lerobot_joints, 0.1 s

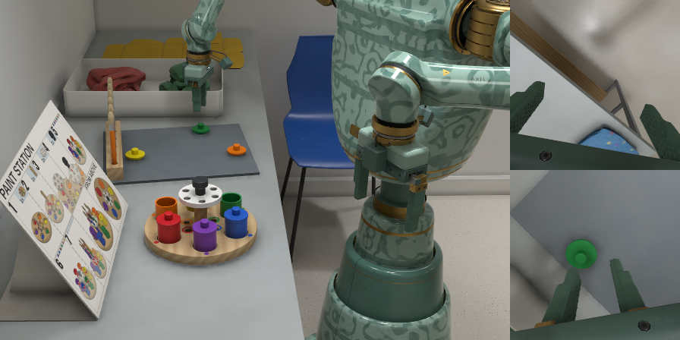R joints -5 108 -46 107 105 -38 65, 245 -553 101, 1 0 -100, 74 68 1, 35. L joints 96 73 -92 113 125 -108 74, 409 370 272, 1 0 -100, 0 100 0, 110. Torso joints 398. Base. Camera 1136 1108 843, -49 -75 -45, -84 54 1
{"right_j1.pos": -4.8, "right_j2.pos": 107.6, "right_j3.pos": -45.6, "right_j4.pos": 107.2, "right_j5.pos": 104.8, "right_j6.pos": -37.6, "right_j7.pos": 65.4, "right_grip.pos": 32, "left_j1.pos": 96.0, "left_j2.pos": 73.0, "left_j3.pos": -91.5, "left_j4.pos": 112.6, "left_j5.pos": 125.0, "left_j6.pos": -108.5, "left_j7.pos": 74.3, "left_grip.pos": 100, "t1.pos": 398.4, "forward.pos": 0.0, "left.pos": 0.0, "turn_left.pos": 0.0}

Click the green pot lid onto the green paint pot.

{"right_j1.pos": -5.1, "right_j2.pos": 103.3, "right_j3.pos": -48.1, "right_j4.pos": 101.8, "right_j5.pos": 104.6, "right_j6.pos": -35.5, "right_j7.pos": 59.5, "right_grip.pos": 32, "left_j1.pos": 96.0, "left_j2.pos": 73.0, "left_j3.pos": -91.5, "left_j4.pos": 112.5, "left_j5.pos": 125.0, "left_j6.pos": -108.5, "left_j7.pos": 74.3, "left_grip.pos": 100, "t1.pos": 398.3, "forward.pos": 0.1, "left.pos": -0.1, "turn_left.pos": 0.0}
